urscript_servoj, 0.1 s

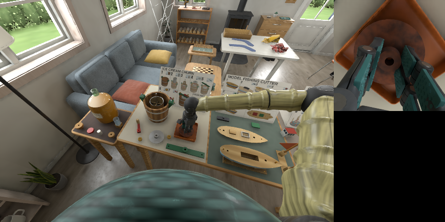R joints 89 44 69 120 77 71 -27, 595 -124 825, 0 0 -100, 96 27 0, 28. Torso joints 692. Base. Head 1 49. Camera 128 1 1537, 66 1 -75, 2 -100 0
servoj([1.5449, 0.7712, 1.2019, 2.0947, 1.3502, 1.2451, -0.4757])
rq_move(191)
set_torso([0.692])
set_base([0.000, 0.000, 0.0000])
set_head([0.0187, 0.8539])

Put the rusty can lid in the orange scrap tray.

servoj([1.5047, 0.7665, 1.2053, 2.0802, 1.3152, 1.2357, -0.4723])
rq_move(255)
set_torso([0.695])
set_base([0.000, 0.000, 0.0004])
